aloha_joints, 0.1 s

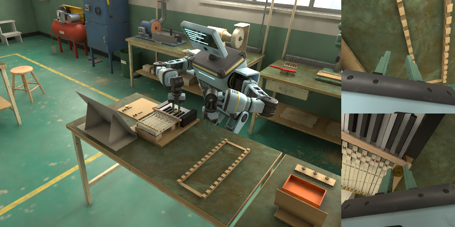R joints 117 4 -86 87 -88 95 -151, 459 55 152, -1 -1 -100, -82 57 0, 24. L joints 120 69 -85 114 95 -98 32, 441 357 172, 0 0 -100, 24 97 0, 37. Torso joints 413. Base. Camera 1375 1306 1032, -49 -71 -50, -83 56 1
[2.096, 1.209, -1.483, 1.997, 1.657, -1.702, 0.550, 0.33, 2.051, 0.069, -1.496, 1.525, -1.543, 1.654, -2.644, 0.22, 0.413, 0.000, 0.000, 0.000]

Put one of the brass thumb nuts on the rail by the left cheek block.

[2.097, 1.207, -1.483, 1.997, 1.657, -1.702, 0.551, 0.33, 2.027, 0.018, -1.513, 1.509, -1.572, 1.626, -2.804, 0.00, 0.413, 0.000, 0.000, 0.000]
